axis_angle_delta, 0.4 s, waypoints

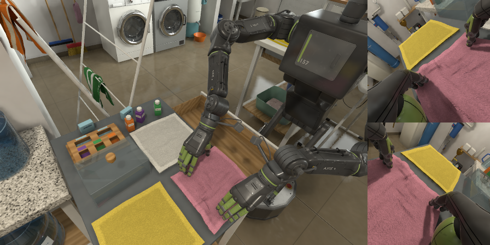R 645 -48 873, 0 9 -100, 98 18 2, 96, tips 15 -12 123, 21 104 125, 4 106 125, -13 107 122, -28 105 102. L 645 129 875, -1 -8 -100, -99 16 -1, 96, tips 15 12 123, 21 -106 124, 4 -107 125, -12 -107 122, -28 -104 102. Base. Camera 982 231 1495, -48 -53 -70, -78 62 6

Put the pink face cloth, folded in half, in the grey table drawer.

right position: -0.1 0.0 -0.6; thumb: 0.0 0.0 0.0; index: 0.0 0.2 0.0; middle: 0.0 0.0 0.1; ring: 0.0 0.0 0.0; little: 0.0 -0.1 0.0
left position: -0.1 -0.1 -0.7; thumb: 0.0 0.0 0.1; index: 0.0 0.0 0.0; middle: 0.0 0.1 0.0; ring: 0.0 0.1 0.0; little: 0.0 0.0 0.0
base: 0.0 0.0 0.0
